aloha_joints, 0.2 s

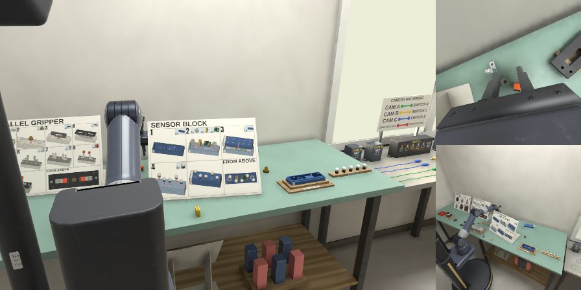R joints 6 59 40 0 52 0, 788 -80 73, 48 -6 -88, -11 -99 0, 37. Torso joints 428. Base. Camera -549 -29 586, 89 -28 -35, -31 -95 -1
[0.109, 1.037, 0.699, -0.004, 0.903, 0.005, 0.34, 0.428, 0.000, 0.000, 0.000]

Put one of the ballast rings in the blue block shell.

[0.103, 1.040, 0.704, 0.064, 0.943, -0.148, 0.34, 0.428, 0.000, 0.000, 0.000]
